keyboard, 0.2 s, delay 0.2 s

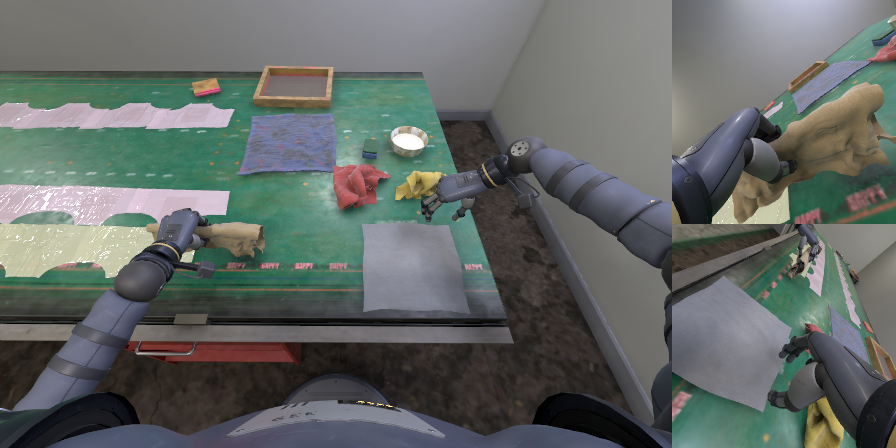R 274 566 422, -3 100 0, -100 -3 4, 54, tips 15 12 124, 24 81 126, 6 81 125, -10 40 66, -22 39 59. L -323 565 377, 0 87 49, 0 49 -87, 12, tips 14 -23 125, 21 -51 126, 3 -49 126, -12 -65 121, -27 -55 109. Base. Head 0 55. Camera 1500, 0 82 57, 100 0 0

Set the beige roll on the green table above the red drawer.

L> a21 w2 i2 x12
